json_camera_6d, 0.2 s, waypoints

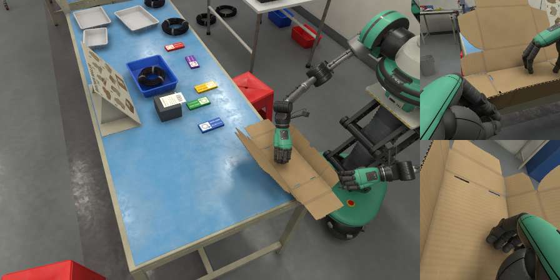R 326 66 1301, -2 65 76, 6 76 -65, 56, tips 12 11 124, 21 83 125, 4 82 125, -12 84 121, -27 86 109. L 548 143 1201, -45 13 88, 87 -16 47, 0, tips 15 -40 125, 21 -52 126, 4 -50 126, -13 -51 122, -28 -84 109. Base. Camera 1794, 1 -65 -76
{"right": {"position": [0.326, 0.066, 1.301], "rotation": [0.998, -0.036, 0.052, 0.062, 0.758, -0.649], "gripper": 0.056, "thumb": [0.012, 0.011, 0.124], "index": [0.021, 0.083, 0.125], "middle": [0.004, 0.082, 0.125], "ring": [-0.012, 0.084, 0.121], "little": [-0.027, 0.086, 0.109]}, "left": {"position": [0.548, 0.143, 1.201], "rotation": [-0.203, -0.978, 0.045, 0.870, -0.159, 0.467], "gripper": 0.000, "thumb": [0.015, -0.040, 0.125], "index": [0.021, -0.052, 0.126], "middle": [0.004, -0.050, 0.126], "ring": [-0.013, -0.051, 0.122], "little": [-0.028, -0.084, 0.109]}, "base": [0.000, 0.000, 0.000]}

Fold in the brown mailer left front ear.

{"right": {"position": [0.327, 0.073, 1.314], "rotation": [0.998, -0.041, 0.045, 0.061, 0.759, -0.648], "gripper": 0.055, "thumb": [0.015, 0.012, 0.125], "index": [0.021, 0.081, 0.126], "middle": [0.004, 0.081, 0.125], "ring": [-0.013, 0.084, 0.122], "little": [-0.027, 0.086, 0.109]}, "left": {"position": [0.547, 0.146, 1.199], "rotation": [-0.227, -0.974, 0.024, 0.866, -0.190, 0.462], "gripper": 0.000, "thumb": [0.017, -0.055, 0.119], "index": [0.020, -0.043, 0.122], "middle": [0.004, -0.047, 0.124], "ring": [-0.013, -0.051, 0.122], "little": [-0.028, -0.081, 0.110]}, "base": [0.000, 0.000, 0.000]}
